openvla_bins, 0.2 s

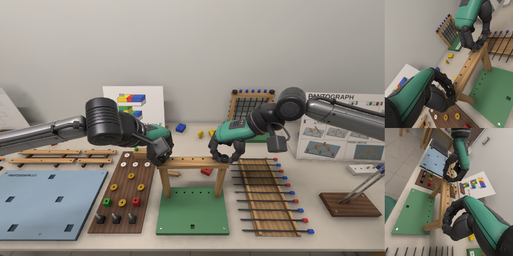R 92 86 462, 1 77 64, -93 -23 28, 17, tips 15 30 123, 23 62 124, 6 63 125, -10 40 63, -21 39 57. L -88 86 461, -1 77 64, -47 56 -68, 17, tips 16 -30 124, 24 -62 125, 6 -63 125, -10 -41 63, -21 -40 57. Base. Head 0 35. Camera 1354, 0 -77 -64

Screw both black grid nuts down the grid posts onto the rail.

127 129 128 128 169 164 5 128 130 127 128 126 128 128 126 128 128 128 127 128 129 126 128 127 128 128 175 167 4 128 127 128 128 130 128 128 129 128 128 128 127 128 128 128 128 128 128 128 128
